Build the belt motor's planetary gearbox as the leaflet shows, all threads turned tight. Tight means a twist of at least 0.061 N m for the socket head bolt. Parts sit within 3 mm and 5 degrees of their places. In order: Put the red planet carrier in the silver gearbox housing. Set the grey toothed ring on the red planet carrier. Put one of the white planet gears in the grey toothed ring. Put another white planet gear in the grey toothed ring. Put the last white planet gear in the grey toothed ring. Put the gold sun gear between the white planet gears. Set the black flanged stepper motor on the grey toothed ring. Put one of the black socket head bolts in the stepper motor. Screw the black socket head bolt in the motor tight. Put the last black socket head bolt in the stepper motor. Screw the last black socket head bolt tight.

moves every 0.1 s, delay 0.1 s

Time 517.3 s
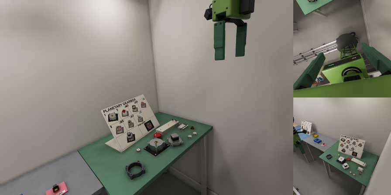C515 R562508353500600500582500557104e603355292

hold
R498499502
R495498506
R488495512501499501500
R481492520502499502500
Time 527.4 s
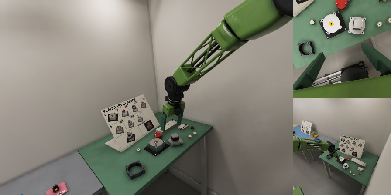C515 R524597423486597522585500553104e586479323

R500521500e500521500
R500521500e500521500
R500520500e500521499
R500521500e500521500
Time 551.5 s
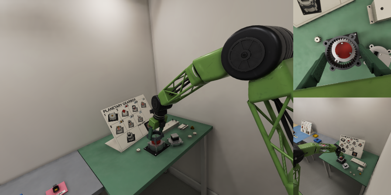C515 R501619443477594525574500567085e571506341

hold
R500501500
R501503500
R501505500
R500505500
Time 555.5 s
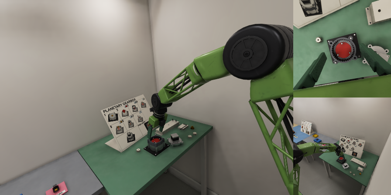C515 R501616443477594525574500567094e572505340

R487501498496503498460
R478502496494506496460
R471502494492508494460
R464503493490509493467
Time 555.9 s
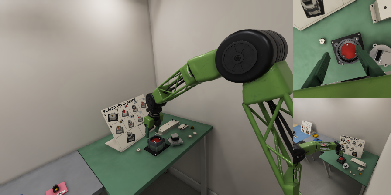C515 R494616442483596520578501562063e567507342

R462503493489510492500
R464503493489510492500
R467507493489510493500
R475513495492507495500
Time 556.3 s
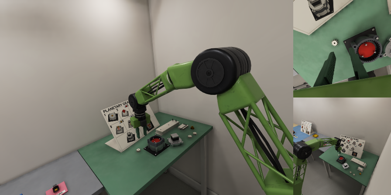C515 R479617439496600506587500550037e553515350

R483520497495504497500
R491524498
R496528499
R500524500
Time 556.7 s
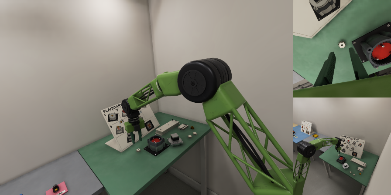C515 R472626438500600500589500545037e544522357

R500518500
R500510500
hold
hold
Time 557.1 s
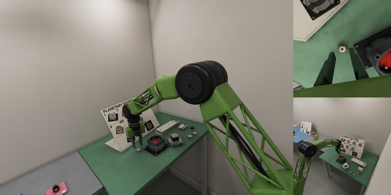C515 R472633438500600500589500545037e542523359

R500507500500499500500
R500515500
R500519500500499500500
R500516499
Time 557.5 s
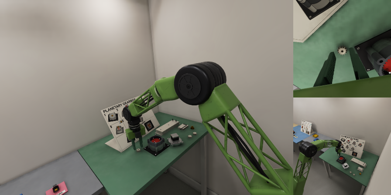C515 R472637438500600500589500546037e542524359

R500509500
hold
hold
hold
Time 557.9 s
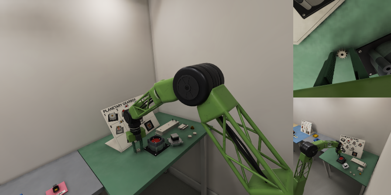C515 R472640438500600500589500547037e541525360

R500500500500500500463
hold
hold
hold
hold
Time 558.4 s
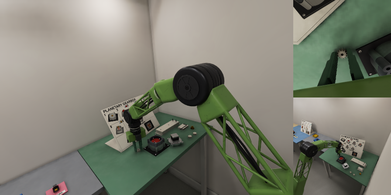C515 R472640438500600500589500547026e541525360

hold
R500498500
R500491500
R500483500
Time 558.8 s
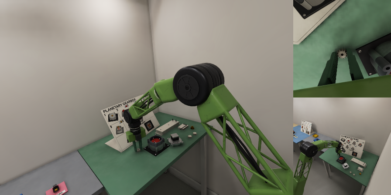C515 R472639438500600500589500547025e541525360

R500472500
R502464500
R509462504500502500500
R517467509500504500500
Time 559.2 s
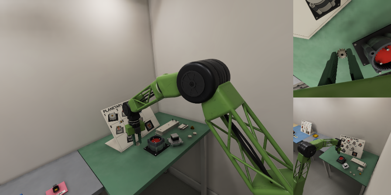C515 R474625439500600500589500546025e545521357

R530478516500507500500
R541490520500509500500
R543499522500510500500
R538500520500510500500
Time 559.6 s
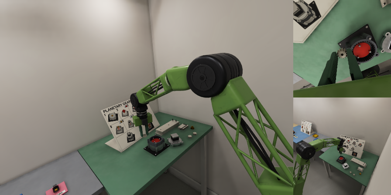C515 R489619446499600500594501534025e554518358

R526505514
R514509507500502499500
R505507502
hold
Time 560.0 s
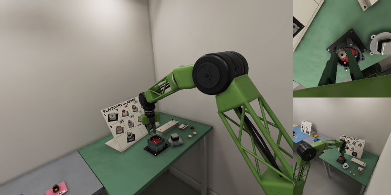C515 R497622450500600500596500529025e557518360

R500499500
hold
R500501500
R501502497500499500500
R502504495500498500500
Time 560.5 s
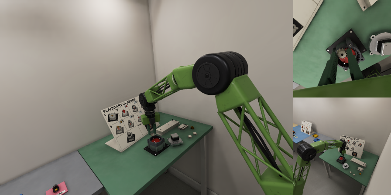C515 R497622450500600500596500529025e557518360

R502505494500497500500
R502506494500497500500
hold
hold
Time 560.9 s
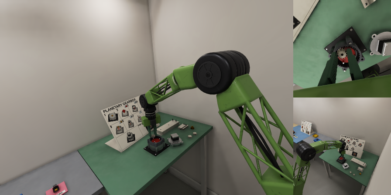C515 R498624448500600500595500533025e557517359

hold
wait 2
R500502500
R500505500
R500506500
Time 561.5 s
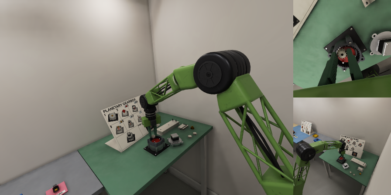C515 R498624448500600500594500533025e557517359

R500505500
R500505500
R500505500
R500503500
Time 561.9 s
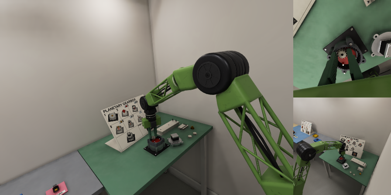C515 R498626448500600500594500533025e557518359

hold
hold
R500500500500500500510
R500499500500500500507
hold
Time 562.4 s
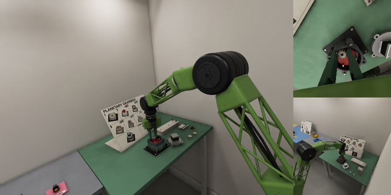C515 R498627448500600500594500533026e557518360

R500499500
R500491500
R500483500
R500479500
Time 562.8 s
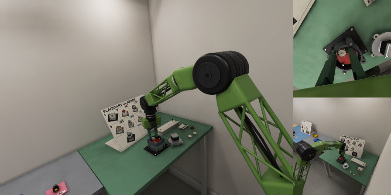C515 R498625448500600500594500533032e557518359

R500482500
R500489500
R500496500
hold
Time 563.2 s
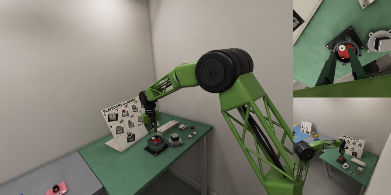C515 R498618448500600500594500533032e559516357

hold
B500500496
B500500483
B500500466
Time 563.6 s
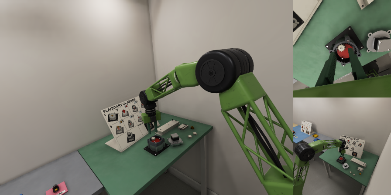C515 R501618450500600500595500531032e560516358

B500500450
B500500439
B500500434
B500500436
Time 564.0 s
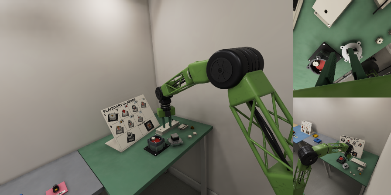C515 R533618467500600500599500515032e576516367

B500500445
B500500458
B500500474
hold
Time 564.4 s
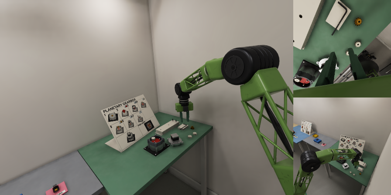C515 R559618477500600500600500502032e588516372

hold
hold
hold
hold
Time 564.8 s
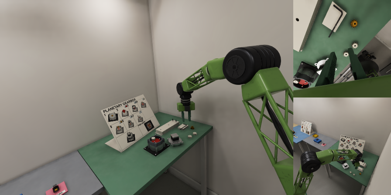C515 R559618477500600500600500502032e588516372

R500503497500497500505
R501507493500494500500
R501512488500490500500
R501516484500486500500
R501518481500484500500
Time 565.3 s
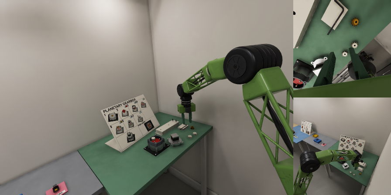C515 R560621474500600500599500510037e589515370

R502519481500483500500
R502519482500484500500
R502517483500486500500
R501512487500489500500
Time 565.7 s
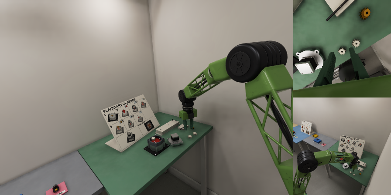C515 R560629466500600500594500534037e589513367

R500508492500492500500
R500504496
hold
hold
